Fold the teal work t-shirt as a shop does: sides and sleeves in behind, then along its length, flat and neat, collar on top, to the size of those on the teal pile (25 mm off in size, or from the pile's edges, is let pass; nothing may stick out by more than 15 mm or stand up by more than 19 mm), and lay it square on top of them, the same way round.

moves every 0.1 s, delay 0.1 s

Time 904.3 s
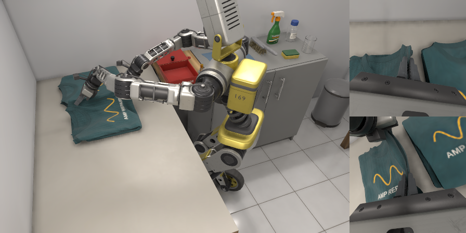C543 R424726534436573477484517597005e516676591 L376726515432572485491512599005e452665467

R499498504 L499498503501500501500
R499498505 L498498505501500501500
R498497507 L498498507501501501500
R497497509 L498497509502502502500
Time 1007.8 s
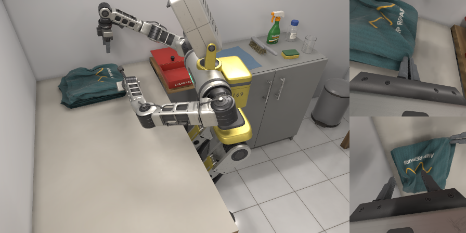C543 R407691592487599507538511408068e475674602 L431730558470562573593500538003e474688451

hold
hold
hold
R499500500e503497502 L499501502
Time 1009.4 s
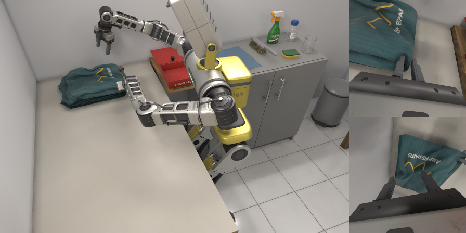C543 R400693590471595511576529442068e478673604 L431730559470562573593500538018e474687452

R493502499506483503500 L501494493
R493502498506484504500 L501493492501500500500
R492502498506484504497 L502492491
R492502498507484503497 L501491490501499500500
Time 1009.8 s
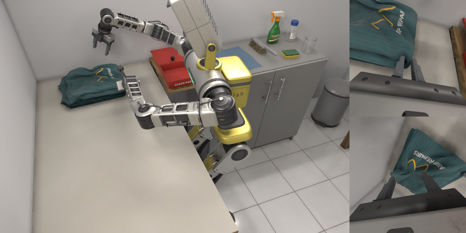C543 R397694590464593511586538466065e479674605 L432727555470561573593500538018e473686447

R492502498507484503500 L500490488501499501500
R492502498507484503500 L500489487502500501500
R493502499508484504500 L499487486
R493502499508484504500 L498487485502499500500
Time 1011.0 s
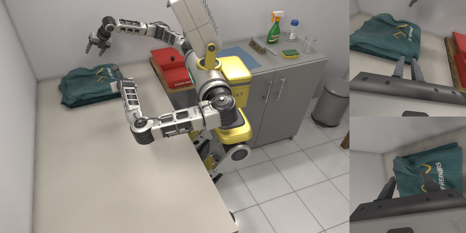C543 R387697588442581511575547546062e483675607 L427710535463550579591500542018e472683424

R492501498510486504500 L491488484504499502500
R492502498510486504500 L490489484504499502500
R493503499510486504500 L490489484504498502500
R493503499510486504500 L490489485505498502500
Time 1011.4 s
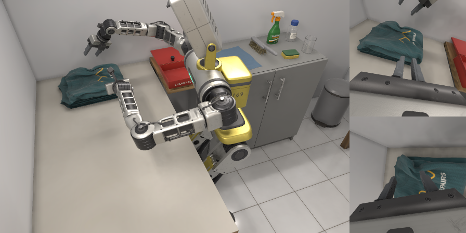C543 R383698587435576509560543568062e484674608 L423705528460544581590500544018e473683417

R492502498510486504500 L489490485505498503500e504499486
R492502498511487504500 L487492484505498503500
R493502499511487504500 L487492484505498502500
R493502498511487504500 L487493485505498502500
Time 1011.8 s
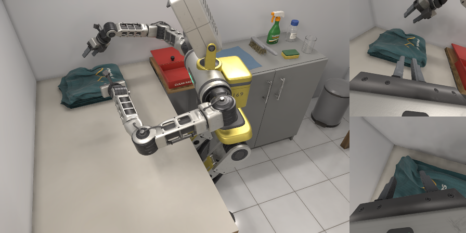C543 R380699586429570507541533585062e485675608 L418700521456536583588500547018e475683412

R492502498511487504500 L486494486505498503500
R492502498511488505500 L487496487505498503500
R492502498511488505497 L488497488504498502500
R493502499511488504497 L489497490504498502500
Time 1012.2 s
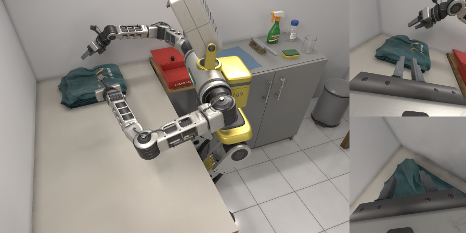C543 R376700585424564505522519596059e485675608 L412698515453528584587500549018e476684408

R493502499511489504500 L490498492503498502500
R494502499509491504500 L491499493503499502500
R495502499508492504500 L492500494503499502500
R496501499506494503500 L493500495
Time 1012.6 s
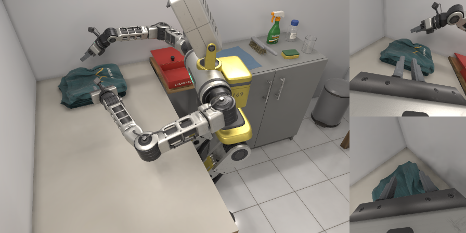C543 R374701585419559502507505600059e485676609 L408698512450523584586500551018e477685407

R497501500505496502500 L496500497501499501500
R498501500503497501500 L497500498
R499501500502498501500 L498501499501500500500
hold
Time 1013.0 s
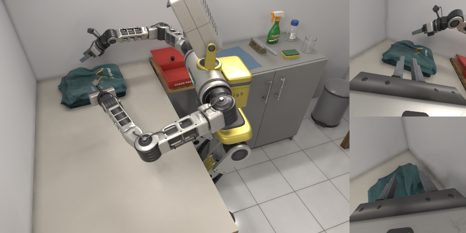C543 R373701585418557501502500600059e485676609 L406698511449521584586500552018e477685407

L500500500
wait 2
R500500501 L500500501
R501500502 L500500502 B500500502
R502500503 L501500503 B500500505
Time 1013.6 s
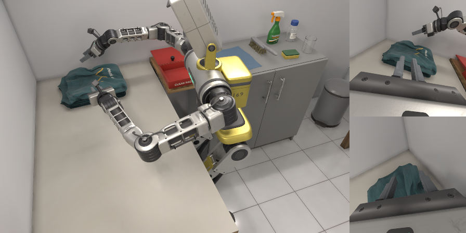C543 R373701585418557501501500600059e486676609 L406698511449521584586500552018e477685407

R502500504500501500500 L501500503500501500500 B500500508
R503500506 L501500504 B500500510
R505500508500501500500 L500500507500501500500 B500500512
R506500511500502500500 L501500510500502500500 B500500515
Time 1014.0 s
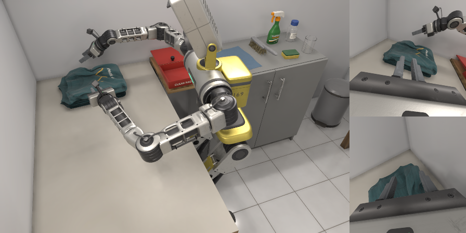C543 R372701583418557500500500600059e484675608 L406698509448521583585500553018e479685407

R507500514500503500500 L501500511500503500500 B500500517
R508500516500503500500 L502500512500503500500 B500500518
R510500520500503500500 L502500515500503500500 B500500519
R511500522500503500500 L502499518500503500500 B500500521
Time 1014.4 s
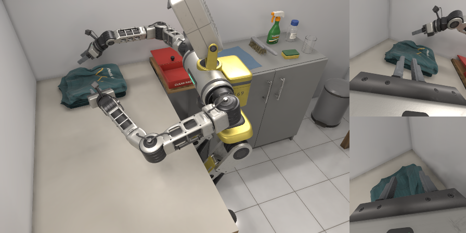C543 R370701580418557499499500600059e482673607 L406698507447521582584500554018e483687408

R512500523500504500500 L502500518500504500500 B500500522
R512500523500504500500 L502500519500504500500 B500500522
R513500525500504499500 L502500520500504500500 B500500523
R514500527500504499500 L502500521500504500500 B500500523
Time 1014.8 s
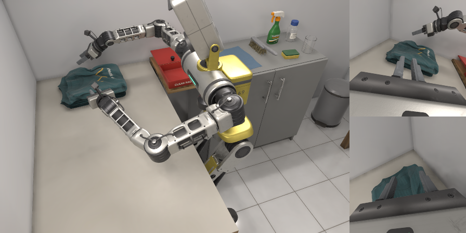C543 R370701579418557498498500600059e481669607 L406698506446521582584500555018e486689410

R513500527500504500500 L502501521500504500500 B500500522
R513500527500505500500 L503500522500504500500 B500500522
R513500526500505500500 L503499521500504500500 B500500521
R513500525500504500500 L502500520500504500500 B500500520
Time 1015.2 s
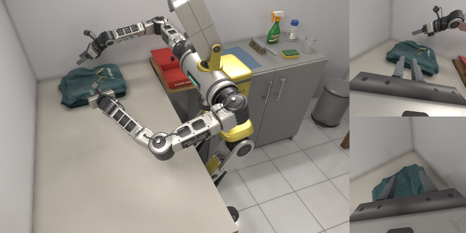C543 R369701578418557498498500600059e481664606 L406698506446521582583500555018e490691414

R513500525500504500500 L502501520500504500500 B500500519
R512500524500504500500 L502500519500504500500 B500500517
R511500522500503500500 L502499517500504500500 B500500515
R510500520500503500500e513494504 L502500516500504500500 B500500513
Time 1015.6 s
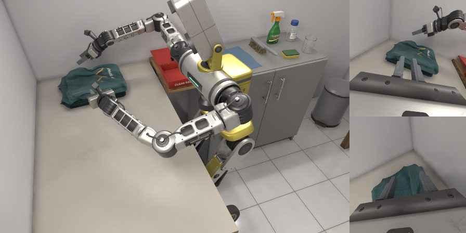C543 R370701579418557499498500600059e482658605 L406698507447521582584500554018e492692418

R509500518500503500500e512497504 L501500515500503500500 B500500511
R508500516500503500500e510495503 L501501513500502500500 B500500508
R507500514 L502500511500502500500 B500500506
R506500511500502500500 L501500508
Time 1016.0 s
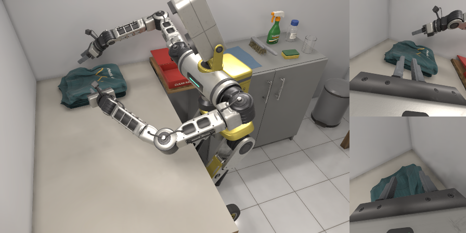C543 R371701582418557500500500600059e484656604 L406698509448521583585500553018e493693421

R504500508 L500500506500501500500
R503500506500501500500 L500500505
R502501504 L501500503500501500500
hold
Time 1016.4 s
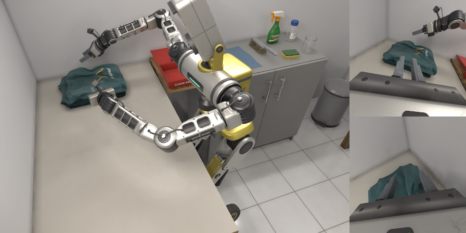C543 R373701585418557501501500600059e486655605 L406698511449521583585500552018e493693423

L500500500
hold
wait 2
R498499500500500501500
R496496500500500503500
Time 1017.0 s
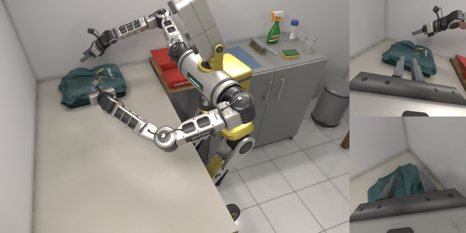C543 R372701585418557501501500600059e485655605 L406698511449521584585500552018e493693423

R492493501499500505500
R489491501498500506500
R486488500498500508500
R484485499498500510500
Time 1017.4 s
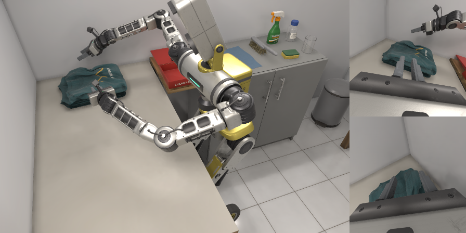C543 R368697585413549500501502600059e484657605 L406698511449521584585500552018e493693423

R483483498498499512500
R482481497498497513500e493504498
R481480493497496512500e491503497
R482481490497494512500e491505497
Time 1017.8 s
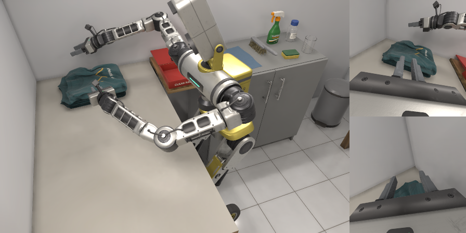C543 R360689584405532495497505600059e481659604 L406698511449521584585500552018e493693423

R484481487497492512500e490508497
R486484485497491510500e491509497
R487487481497489508500e489509496
R489492479498488506500
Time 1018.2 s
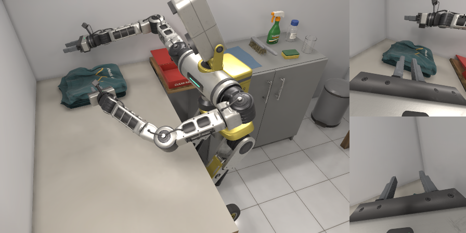C543 R353682577403516480481508598059e476663602 L406698511449521584585500552018e493693423

R492498478499487503500
R494503478500487500500e488506495
R495510479502488496500e488507495
R496515481503489493500e488507493
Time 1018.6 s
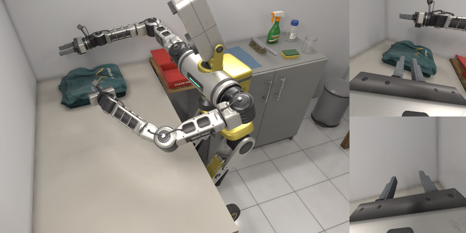C543 R350683567409516462463508592059e471666600 L406698511449521584585500552018e493693423

R498521485504490491500
R499526489505492489500
R499528494506495487500
R499529500508498485500
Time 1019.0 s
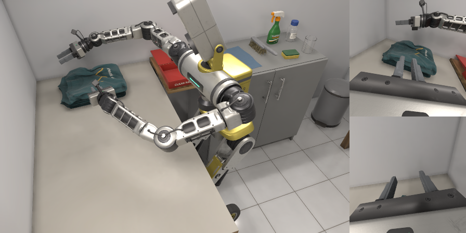C543 R349694562419534453453509588059e466669596 L406698511449521584585500552018e493693423

R500528505508500485500
R500528509508502485500e489501493
R501527513509505486500e490500494
R501522515509506487500e492501494
